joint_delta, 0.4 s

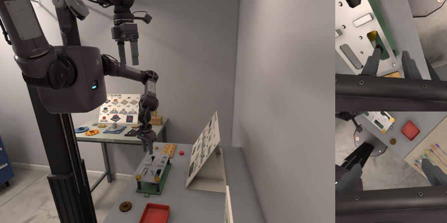R joints 170 31 -121 116 -81 65 125, 334 -137 606, 0 0 -100, 59 -81 0, 110. L joints 68 31 -105 110 -71 -27 40, 323 87 112, 0 0 -100, -79 61 0, 39. Torso joints 935. Base. Camera 520 -807 622, -8 95 -30, 100 7 -5

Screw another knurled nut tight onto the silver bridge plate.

R499501500501501499502500 L482547516508505491630500 B500500500
